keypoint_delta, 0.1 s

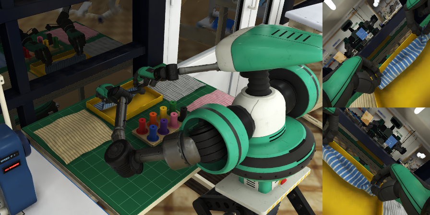R -72 907 1487, -32 90 28, -74 -43 52, 0, tips 16 42 123, 25 56 125, 7 58 125, -10 43 56, -22 42 51. L -207 906 1346, -28 90 32, 44 42 -79, 0, tips 17 -45 122, 24 -57 124, 5 -56 124, -10 -43 56, -22 -42 51. Base. Camera 1764, 2 57 82, 100 -4 0

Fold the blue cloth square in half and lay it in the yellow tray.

R505507494502501498502501498t501516493i497491496m499491496r500500500l500500500 L505507493502501500502501500t500488495i498508497m500506497r500500500l500500500 B500500500
